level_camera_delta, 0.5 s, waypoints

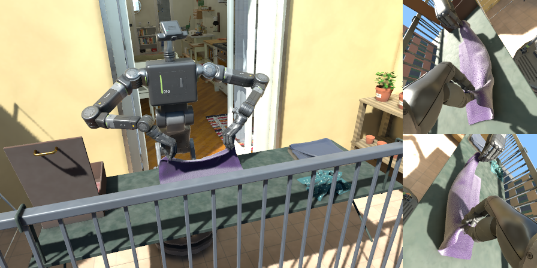R -199 736 1332, 0 100 -7, 100 0 9, 0, tips 13 39 123, 25 50 125, 4 52 126, -12 47 122, -28 49 109. L 127 735 1421, 2 100 -6, 91 0 42, 0, tips 8 -38 124, 17 -52 125, 3 -54 127, -13 -47 122, -28 -49 109. Base. Camera 1623, -2 42 91, 100 4 0

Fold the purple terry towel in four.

R508505472503493500500t506526488i495487494m501490495r500500500l500500500 L507506471502507500499t511469486i503515493m501512494r500500500l500500500 B500500500
